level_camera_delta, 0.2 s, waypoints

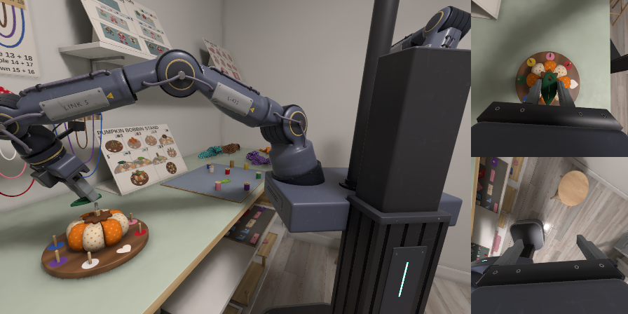R 673 5 1062, 0 100 0, 99 0 11, 110. L -361 222 495, 21 86 46, 91 0 -42, 32. Base. Camera 378, 1 23 97, 100 -3 0

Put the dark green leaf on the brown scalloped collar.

R500500500500500500500 L499513500500500500468 B500500499
